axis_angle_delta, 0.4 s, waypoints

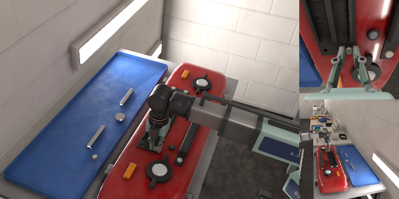R 470 -451 86, 0 0 -100, -66 75 0, 17. Base. Camera 917 268 1006, -38 -67 -64, -89 45 6

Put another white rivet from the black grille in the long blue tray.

position: -0.1 0.1 3.0; gripper: 0.0
